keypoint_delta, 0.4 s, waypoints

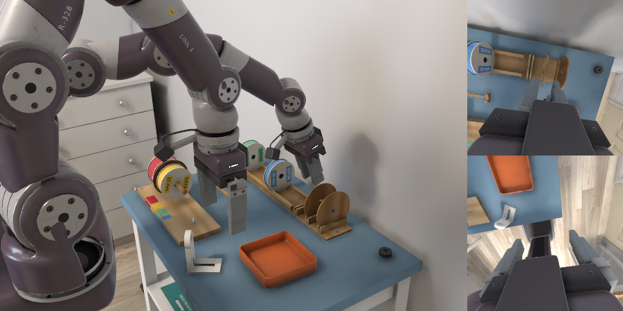R -40 438 687, 0 100 0, 49 0 -87, 94. L 161 542 992, 28 95 16, 49 1 -87, 29. Base. Camera 681, -2 44 90, 100 5 0

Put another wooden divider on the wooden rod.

R500500500 L503511502500501501500501501 B500500500
